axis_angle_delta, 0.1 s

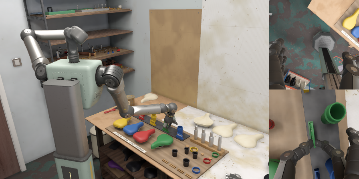R 505 -492 68, 31 21 -93, 81 -57 14, 0, tips 0 -8 144, 23 78 145, 0 6 146, -23 87 141. L 451 263 537, 0 0 -100, 0 -100 0, 126, tips 0 76 145, 23 -74 147, 0 -74 147, -23 -74 147. Base. Camera -1139 -769 1059, 88 29 -36, 29 -95 -5

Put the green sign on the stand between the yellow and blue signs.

right position: -0.1 -0.2 -0.2; rotation: -0.72 0.70 0.00 1.0; thumb: 0.0 2.4 -1.5; index: 0.0 0.0 0.0; middle: 0.0 -3.8 -2.8; ring: 0.0 0.2 -0.1
left position: 0.0 0.0 0.0
base: 0.0 0.0 0.0
